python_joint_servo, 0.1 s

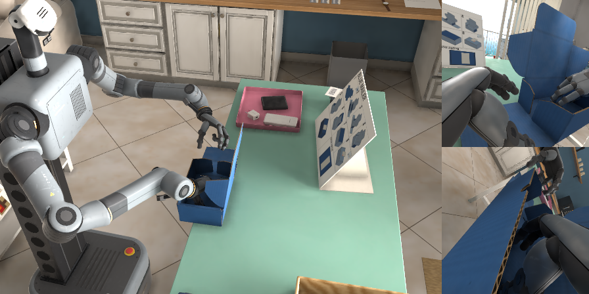R joints 45 43 -65 101 58 -35 -35, 576 4 800, 43 7 -90, -1 100 7, 65, tips 13 5 123, 27 87 124, 6 88 124, -13 41 66. L joints -7 41 3 105 102 -51 -9, 515 246 851, 3 -82 -57, -96 13 -25, 77, tips 16 -2 124, 28 -94 125, 6 -96 125, -13 -40 66. Torso joints 632. Base. Camera 913 -1076 1985, -20 74 -64, 97 25 -2
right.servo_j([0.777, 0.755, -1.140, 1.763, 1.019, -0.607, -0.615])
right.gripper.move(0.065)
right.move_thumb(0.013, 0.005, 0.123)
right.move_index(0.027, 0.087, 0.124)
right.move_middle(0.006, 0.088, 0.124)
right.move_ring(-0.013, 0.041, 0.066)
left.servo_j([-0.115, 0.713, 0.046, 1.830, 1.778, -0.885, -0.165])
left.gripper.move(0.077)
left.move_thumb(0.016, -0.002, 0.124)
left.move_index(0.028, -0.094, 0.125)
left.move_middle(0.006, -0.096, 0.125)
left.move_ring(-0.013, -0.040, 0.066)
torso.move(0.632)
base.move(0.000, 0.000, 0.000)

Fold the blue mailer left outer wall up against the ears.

right.servo_j([0.778, 0.737, -1.162, 1.715, 1.051, -0.596, -0.655])
right.gripper.move(0.064)
right.move_thumb(0.016, 0.007, 0.124)
right.move_index(0.027, 0.087, 0.125)
right.move_middle(0.006, 0.088, 0.125)
right.move_ring(-0.013, 0.041, 0.065)
left.servo_j([-0.269, 0.667, 0.140, 1.965, 1.729, -0.772, -0.388])
left.gripper.move(0.062)
left.move_thumb(0.016, -0.008, 0.124)
left.move_index(0.027, -0.086, 0.124)
left.move_middle(0.006, -0.085, 0.125)
left.move_ring(-0.013, -0.040, 0.067)
